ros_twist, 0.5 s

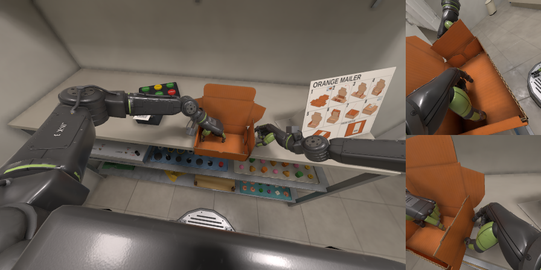R 460 -159 922, 2 70 -71, 100 -2 0, 29, tips 15 16 124, 15 77 125, 6 44 74, -10 41 67, -22 40 60. L 458 9 876, 0 -1 -100, -7 100 -1, 57, tips 15 4 124, 15 -92 126, 6 -44 73, -10 -41 65, -22 -39 59. Base. Head 8 54. Camera 92 9 1409, 59 8 -80, 14 -99 0

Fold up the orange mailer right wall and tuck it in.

right_twist: {linear: {x: -0.006, y: 0.014, z: 0.003}, angular: {x: 0.00, y: -0.13, z: -0.07}}
right_gripper: {position: 0.029}
right_thumb: {thumb_x: 0.000, thumb_y: -0.002, thumb_z: 0.002}
right_index: {index_x: 0.000, index_y: 0.000, index_z: 0.000}
right_middle: {middle_x: 0.000, middle_y: 0.000, middle_z: 0.000}
right_ring: {ring_x: 0.000, ring_y: 0.000, ring_z: 0.000}
right_little: {little_x: 0.000, little_y: 0.000, little_z: 0.000}
left_twist: {linear: {x: 0.000, y: 0.000, z: 0.000}, angular: {x: 0.00, y: 0.00, z: 0.00}}
left_gripper: {position: 0.053}
left_thumb: {thumb_x: 0.000, thumb_y: 0.000, thumb_z: 0.000}
left_index: {index_x: 0.000, index_y: 0.000, index_z: 0.000}
left_middle: {middle_x: 0.000, middle_y: 0.000, middle_z: 0.000}
left_ring: {ring_x: 0.000, ring_y: 0.000, ring_z: 0.000}
left_little: {little_x: 0.000, little_y: 0.000, little_z: 0.000}
cmd_vel: {linear: {x: 0.000, y: 0.000}, angular: {z: 0.000}}
head: {pan: 0.00, tilt: 0.00}
